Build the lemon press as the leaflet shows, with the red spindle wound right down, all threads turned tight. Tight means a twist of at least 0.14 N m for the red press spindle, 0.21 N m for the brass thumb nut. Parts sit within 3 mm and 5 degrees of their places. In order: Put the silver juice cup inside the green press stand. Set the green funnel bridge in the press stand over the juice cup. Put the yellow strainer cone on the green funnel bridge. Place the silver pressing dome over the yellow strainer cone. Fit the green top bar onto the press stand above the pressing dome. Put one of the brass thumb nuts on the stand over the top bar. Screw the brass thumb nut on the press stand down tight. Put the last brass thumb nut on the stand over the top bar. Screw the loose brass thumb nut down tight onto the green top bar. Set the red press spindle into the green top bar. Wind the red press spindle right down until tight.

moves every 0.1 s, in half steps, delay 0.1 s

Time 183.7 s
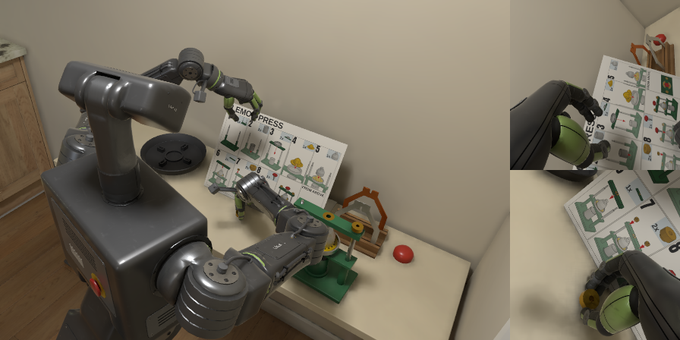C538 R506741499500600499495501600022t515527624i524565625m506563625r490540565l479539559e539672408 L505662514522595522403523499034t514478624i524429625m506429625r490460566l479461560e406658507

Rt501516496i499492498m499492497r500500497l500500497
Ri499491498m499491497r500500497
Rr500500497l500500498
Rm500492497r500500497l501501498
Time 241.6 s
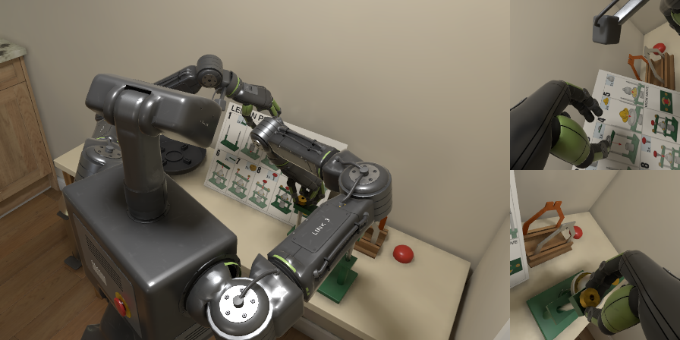C538 R545685457501600499599499489019t509530624i524564625m505562624r489543556l478542551e560626397 L518662506522595522403523499034t514478624i524429625m506429625r490460566l479461560e419658499

Rt501496500i501505500m499505500
Rt505487500i500513500m500515501r500498504l501498502
Rt507487500i499510500m501513501r500499503l500499503
Rt506492500m502507500r500498507l501498506
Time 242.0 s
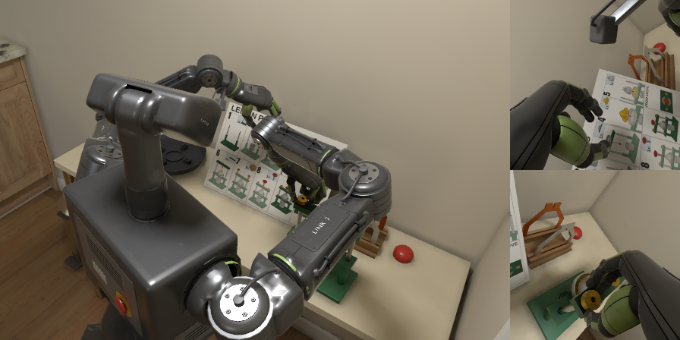C538 R546685458501600499599499488032t509523624i525570625m504570625r490543557l478541551e560625397 L518662506522595522403523499034t514478624i524429625m506429625r490460566l479461560e418658499

Rt503499500m502501500r500500504
Rr500500502l500500502
Rr500500502l500500502
Rt500501500
R500496496r500500502e496492502
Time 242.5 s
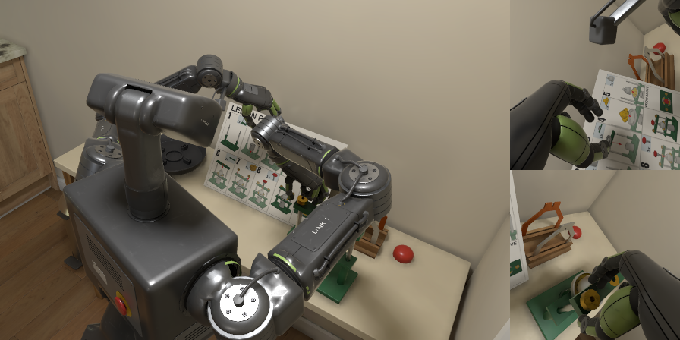C538 R545685457501600498599499488046t515516624i524577625m506577625r490541563l478540557e560625397 L518662506522595522403523499034t514478624i524429625m506429625r490460566l479461560e418658499

R500478496r500500502l501500501e492472497
R500460496500494500500l501500501e491456491
R505464493500482500500r500499501e504464480
R512478487500472500500r500499501e519480472
